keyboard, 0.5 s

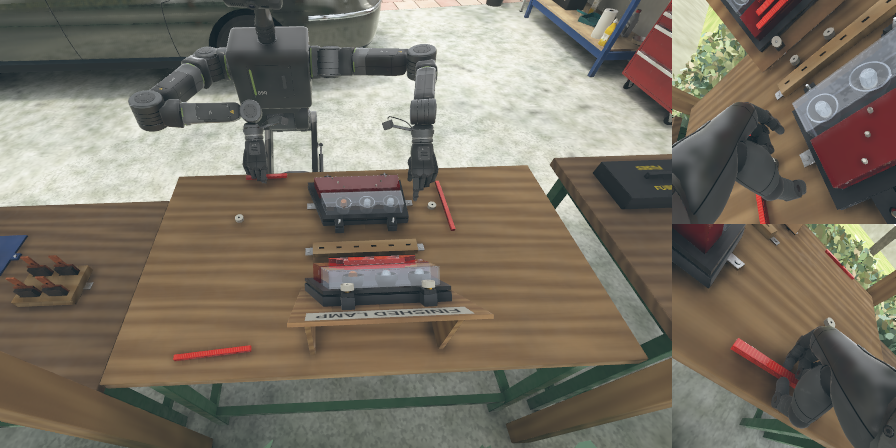R -250 775 835, 1 100 0, 9 0 -100, 1, tips 18 35 106, 18 58 107, 6 44 69, -10 40 60, -21 40 55. L 234 713 728, 0 100 0, -4 0 100, 47, tips 15 -5 125, 15 -89 126, 6 -43 74, -10 -40 66, -21 -39 60. Base. Camera 783, 0 77 63, 100 1 0

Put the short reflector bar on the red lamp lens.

R> d24 r54 s15 e10 x1 index 0 -1 0 middle 0 0 -4 ring 0 1 -3 little -1 1 -4 L> r1
